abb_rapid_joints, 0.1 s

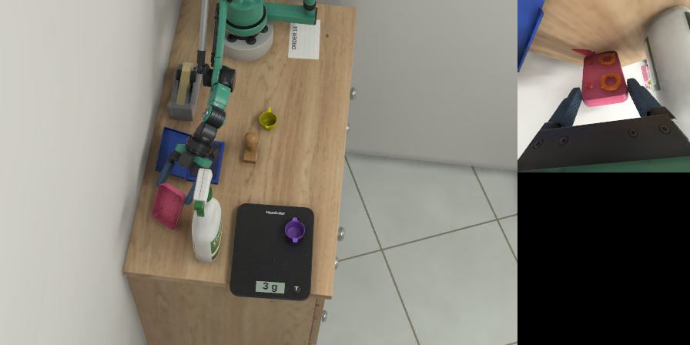R joints 2 46 143 -32 43 40, 493 -83 79, 72 -39 -57, 47 88 0, 64. Camera 1365 193 1698, -50 -6 -86, -12 99 1
MoveAbsJ [2.3,46.3,143.2,-31.8,42.5,40.3], vmax, fine, tool0;
g_MoveTo 64.1;

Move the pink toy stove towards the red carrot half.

MoveAbsJ [-0.3,44.1,142.6,-35.2,47.6,45.9], vmax, fine, tool0;
g_MoveTo 59.2;
